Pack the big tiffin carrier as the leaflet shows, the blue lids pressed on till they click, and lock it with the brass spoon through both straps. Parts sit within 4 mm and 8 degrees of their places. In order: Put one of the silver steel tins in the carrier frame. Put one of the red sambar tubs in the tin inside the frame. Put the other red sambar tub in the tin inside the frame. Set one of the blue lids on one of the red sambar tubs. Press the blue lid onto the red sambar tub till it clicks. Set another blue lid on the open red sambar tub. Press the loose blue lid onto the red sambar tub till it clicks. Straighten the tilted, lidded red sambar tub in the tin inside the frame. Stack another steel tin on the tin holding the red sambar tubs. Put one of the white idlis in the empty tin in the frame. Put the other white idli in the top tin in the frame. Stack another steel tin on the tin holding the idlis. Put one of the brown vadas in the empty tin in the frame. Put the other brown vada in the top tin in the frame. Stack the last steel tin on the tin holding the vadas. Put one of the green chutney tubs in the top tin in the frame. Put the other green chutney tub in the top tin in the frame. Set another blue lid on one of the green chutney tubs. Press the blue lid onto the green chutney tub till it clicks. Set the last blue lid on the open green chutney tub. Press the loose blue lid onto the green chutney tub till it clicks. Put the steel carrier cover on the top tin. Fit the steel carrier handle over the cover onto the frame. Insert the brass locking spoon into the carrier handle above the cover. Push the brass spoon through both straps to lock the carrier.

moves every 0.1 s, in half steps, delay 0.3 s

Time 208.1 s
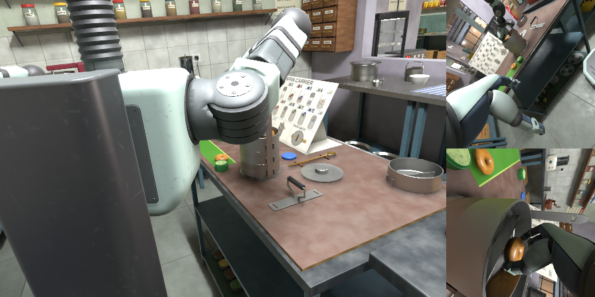C523 R528589485561579506491500600033t512507604i512568605m506537553r492536546e535504423 L383577475503600500403503476080t513510603i520411604m505411605r492466556e329517411

hold
hold
hold
hold
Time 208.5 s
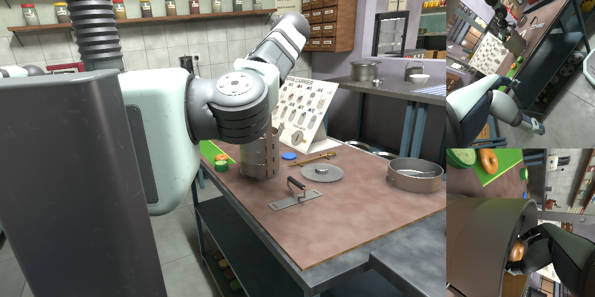C523 R528591485561579506490500600033t512507604i512568605m506537553r492536546e535505424 L383577475503600500403503476080t513510603i520411604m505411605r492466556e328517411

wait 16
Rt500510500i501490499
Rt500502500i500498500
Rt500499500i500501500
hold
Rt500499500i500501500
Ri500501500
Rt500497500i500503500
hold
R501494496t500499500i500503500m500500501r500499501
R501478496m500499505r500499504
R501462496t501501500m500500505r500499505
R498458495502498501500m500500505r500500505e508482486
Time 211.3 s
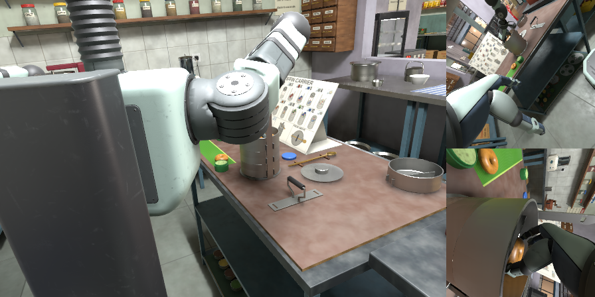C523 R528591485561579506490500600039t512503604i512573605m506537553r492536546e535505424 L383577475503600500403503476080t513510603i520411604m505411605r492466556e328517411

R491460490501496503500t501498500i501503500m500500505r500499505e510484485
R479462481498494506500t500495500i500505500
R460462474499490508500i500505500r500499503
R436466472498484512500i500503500m499500501
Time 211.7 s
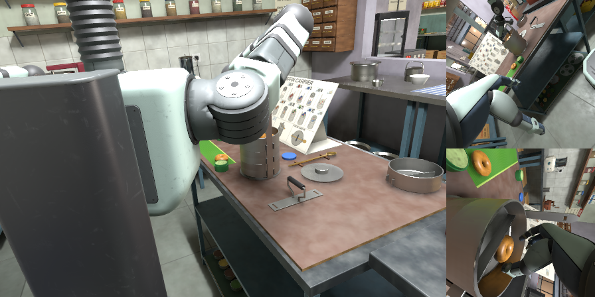C523 R527585485560579507490499599039t512504604i512574605m506537558r492535551e536501421 L383577475503600500403503476080t513510603i520411604m505411605r492466556e328517411

R418472480496480516500
R413478504496478518500m500500501
R418484531496478518500e489508513
R426498555496478518500
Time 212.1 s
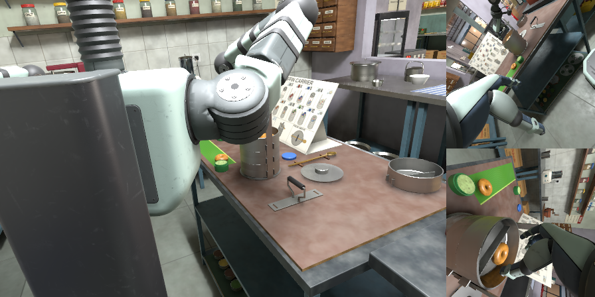C523 R516577480553584511480500598047t512499604i512579605m505537562r492534555e537496417 L383576475503600500403503476080t513510603i520411604m505411605r492466556e328517411

R434516567494478517500
R445536567494476517500
R456556560494476517500
R466572556494478517500
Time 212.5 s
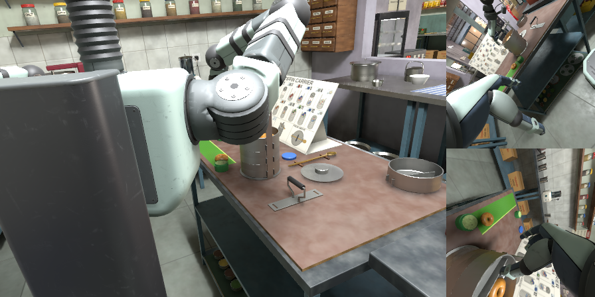C523 R499575486541590515466500594047t512499604i512580605m505537562r492534555e534496419 L383577475503600500403503476080t513510603i520411604m505411605r492466556e329517411

R476582553494480517500
R487588546492482514500
R496588535494484511500
R497574518498490506500e489566517
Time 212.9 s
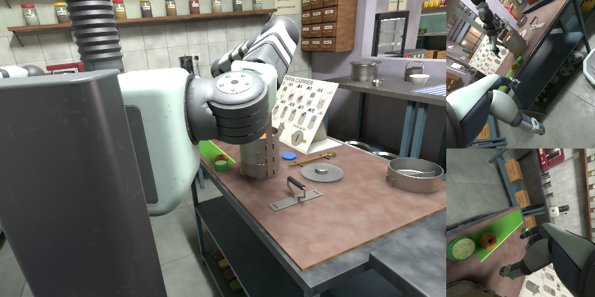C523 R487589502526595515449500586047t512499604i512580605m506537562r492534555e530507427 L383576475503600500403503476080t513510603i520411604m505411605r492466556e328517411

R502554507
R503528499
hold
hold
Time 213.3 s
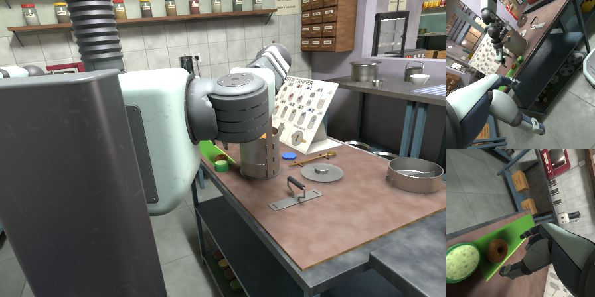C523 R485606509519597513441501580047t512499604i512580605m506537562r492534555e526522433 L383577475503600500403503476080t513510603i520411604m505411605r492466556e328517411

R503498499499500502500
hold
hold
hold
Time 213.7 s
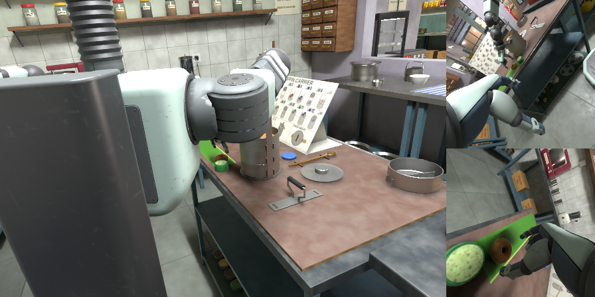C523 R485608509518597513441500580047t512499604i512580605m506537562r492534555e526524433 L383576475503600500403503476080t513510603i520411604m505411605r492466556e328517411

hold
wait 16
R500514500
R501530503
R502536501
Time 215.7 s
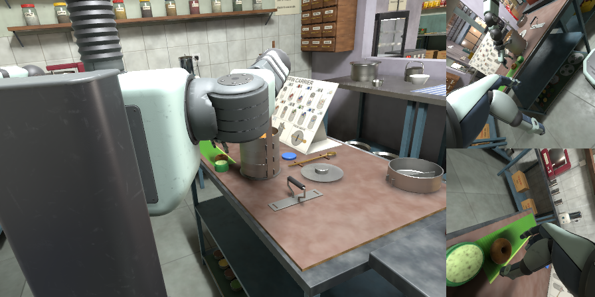C523 R485608509518598513441500580047t512499604i512580605m506537562r492534555e526524433 L383577475503600500403503476080t513510603i520411604m505411605r492466556e328517411

R502532501
R501530498
R501526496
R501516496
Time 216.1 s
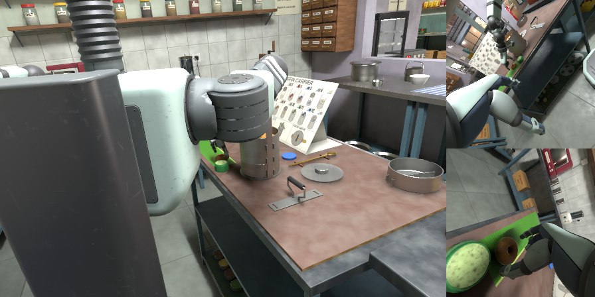C523 R485615510518598513441500580047t512499604i512580605m506537562r492534555e525528434 L383577475503600500403503476080t513510603i520411604m505411605r492466556e328517411

hold
hold
Rt500502500i500499500
Rt500505500i500496500
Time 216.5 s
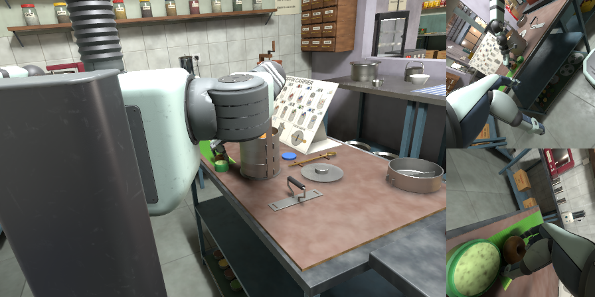C523 R485619510518598513441500580047t512499604i512580605m506537562r492534555e524532435 L383577475503600500403503476080t513510603i520411604m505411605r492466556e328517411

Rt500505500i500496500
Rt500505500i500496500
Rt500505500i500496500
Ri500496500
Rt500504500i500496500
Rt500504500i500496500
Ri500496500
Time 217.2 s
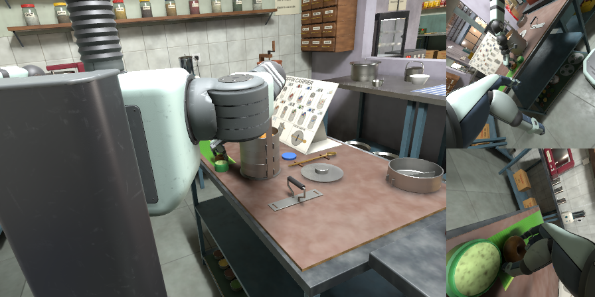C523 R485619510518598513441500580037t513506604i513574605m506537562r492534555e524532434 L383577475503600500403503476080t513510603i520411604m505411605r492466556e328517411

Rt500502500i500498500
R501498498t501507500i501492500m500500498r500500499
Rt501513499i501487499m500500497r500500497
Rt501514499i501486499
Rt501516498i501485498m500500497
Rm500500497r500500498
Ri501485498r500500498
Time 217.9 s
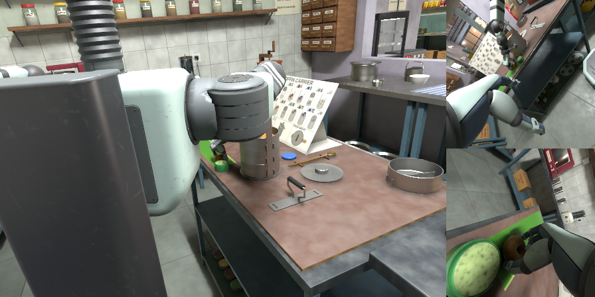C523 R485619510518598513441500580032t513509604i513570606m506537560r492534554e523532435 L383577475503600500403503476080t513510603i520411604m505411605r492466556e328517411

Rm500500497r500500498
hold
Rm500500498r500500498
Rt500515498m500500498
hold
Rm500501498r500501498
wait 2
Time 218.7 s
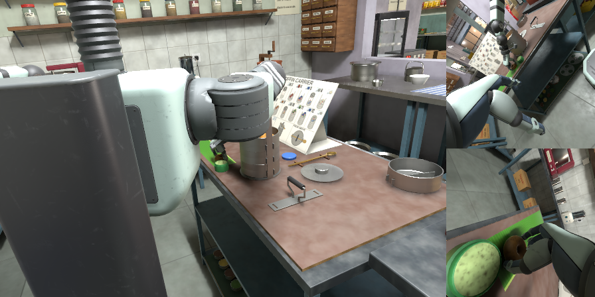C523 R485619510518598513441500580031t513509604i512570605m506537554r492534549e523532435 L383577475503600500403503476080t513510603i520411604m505411605r492466556e328517411

hold
Rr499501499
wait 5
R501476496
R502450494
R506426485500504500500
R509412471500508500500
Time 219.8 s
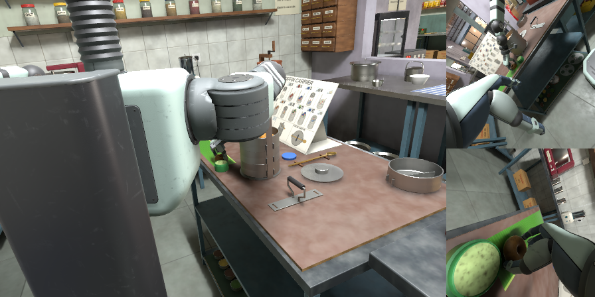C523 R485619510518598513441500580032t513509604i512570605m506538553r491536547e523532435 L383577475503600500403503476080t513510603i520411604m505411605r492466556e328517411

R512404462500512500500e533438476
R514406456500514500500e535442470
R518410451500516500500
R522414448500516500500
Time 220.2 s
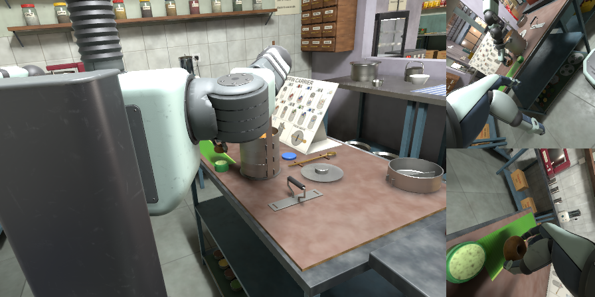C523 R485608508518598513442500582032t513509604i512570605m506538553r491536547e528521432 L383577475503600500403503476080t513510603i520411604m505411605r492466556e328517411

R527418444500516500500
R539426442498516499500
R553446439498516499500
R564468437498518499500
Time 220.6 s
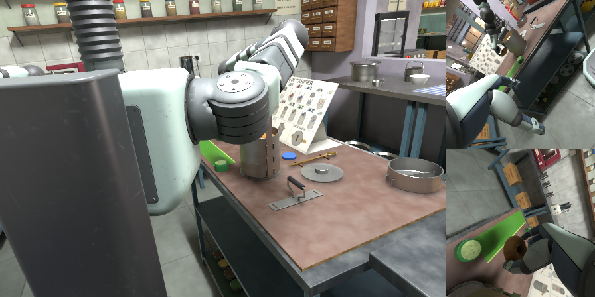C523 R489585497519597511453499588032t513509604i512570605m506538553r491536547e536507424 L383577475503600500403503476080t513510603i520411604m505411605r492466556e328517411

R571494443500516500500e552504451
R568514455500512500500
R554528475
R537532493498502499500
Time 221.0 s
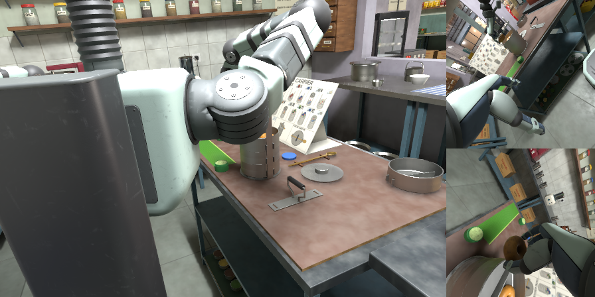C523 R498574486521597509463500593032t513509604i512570605m506538553r491536547e545499413 L383577475503600500403503476080t513510603i520411604m505411605r492466556e329517411

R518522496
hold
hold
hold
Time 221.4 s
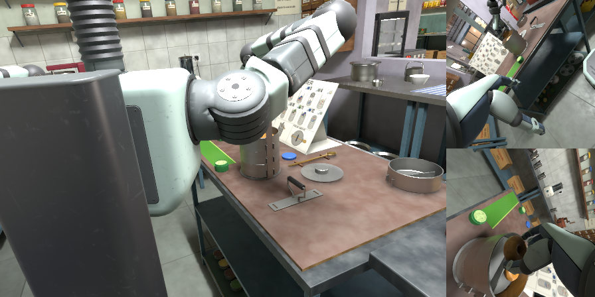C523 R511577478521597507470500595032t513509604i512570605m506538553r491536547e553503406 L384576474503600500403503476080t513510603i520411604m505411605r492466556e329517411

hold
hold
R500498500
hold
